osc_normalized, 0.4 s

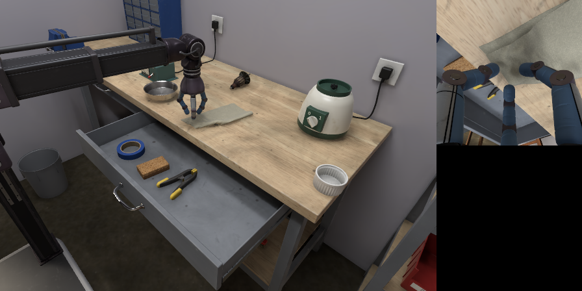R 188 785 202, 0 0 -100, 93 37 0, 32, tips 0 -24 146, 21 12 146, -20 12 147. Camera 863 206 727, -54 58 -61, 72 70 3

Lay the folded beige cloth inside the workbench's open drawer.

[0.000, 0.000, -0.091, 0.000, 0.000, 0.000, 0.55, 0.000, 0.000, 0.000, 0.000, 0.000, 0.000, 0.000, 0.000, 0.000]
